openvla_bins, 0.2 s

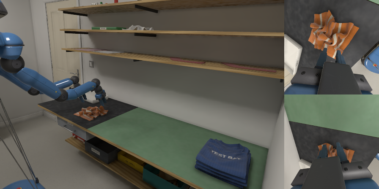R -349 80 1674, 19 80 57, -33 60 -73, 32. L -549 51 1742, 19 80 57, -33 60 -73, 31. Base. Camera 758, 4 -95 -30

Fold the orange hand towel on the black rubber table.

119 130 128 123 131 134 86 122 130 131 123 129 132 92 128 128 128
